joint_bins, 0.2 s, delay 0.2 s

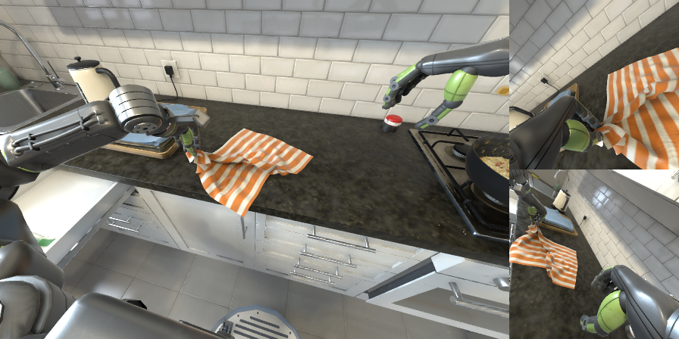R joints 106 54 -70 98 103 -73 4, 494 -180 1185, 13 13 -98, 68 71 18, 55, tips 15 12 124, 21 81 125, 4 82 125, -12 82 121, -27 84 109. L joints 82 72 -66 128 59 -85 63, 456 296 1025, 10 2 -99, -98 -17 -10, 0, tips 15 -36 125, 22 -51 126, 2 -51 126, -12 -47 122, -28 -50 110. Torso joints 384. Base. Head 15 45. Camera 102 20 1355, 68 18 -71, 26 -97 0

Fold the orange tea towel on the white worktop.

128 128 128 128 128 128 128 145 128 128 128 128 128 128 128 128 128 128 128 128 128 128 128 128 128 128 128 128 128 128 0 128 128 128 128 128 128 128 128 128 128 128 128 128 128 128 128 128 128 128 128 128
